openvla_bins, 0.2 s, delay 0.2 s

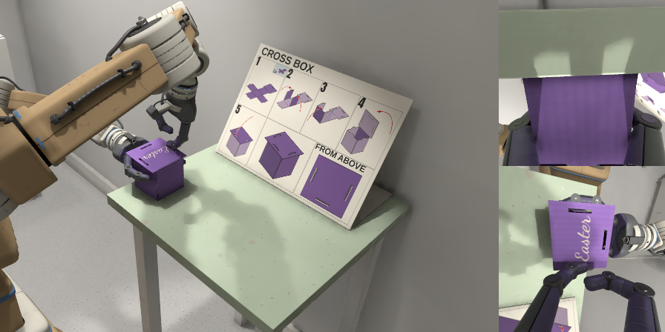R -179 -52 1060, -26 69 67, -72 -60 35, 0, tips 0 3 145, 0 11 108. L -195 7 1047, 75 41 -52, 66 -37 65, 80, tips 0 50 146, 0 -47 147. Base. Camera 1454, 7 -83 -55

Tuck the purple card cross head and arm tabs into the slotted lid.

128 128 128 128 128 128 1 128 127 128 128 128 128 128 128 128 128 128 128 201 128 125 129 128 133 129 128 128 128
